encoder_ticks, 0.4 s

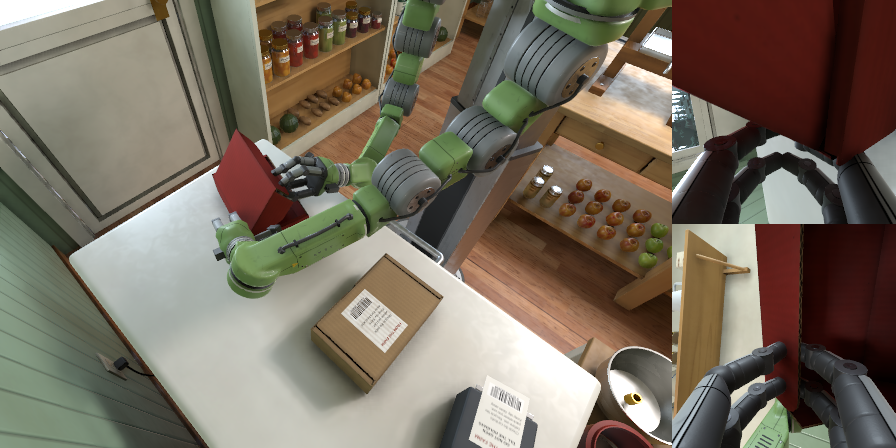R joints -43 -17 22 84 -114 -50 -47, 532 39 1043, 92 12 37, 37 4 -93, 0, tips 19 -4 146, 18 10 148, -18 10 148, -18 -6 145. L joints 7 36 32 18 89 -106 -60, 671 63 951, 10 -81 -57, -7 57 -82, 0, tips 18 4 146, 18 -6 146, -18 -7 146, -18 4 146. Torso joints 737. Base. Camera 656 572 1623, -27 -52 -81, -92 39 5
1556,1851,2294,2998,756,1484,1511,0,19,-4,146,18,10,148,-18,10,148,-18,-6,145,2128,2456,2409,2254,3057,841,1364,0,18,4,146,18,-6,146,-18,-7,146,-18,4,146,737,0,0,2048

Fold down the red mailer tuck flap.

1538,1824,2308,3019,796,1477,1473,0,19,-5,146,18,12,148,-18,12,148,-18,-7,145,2127,2445,2419,2258,3056,841,1370,0,18,-12,138,18,18,134,-18,15,134,-18,-18,133,736,0,0,2048
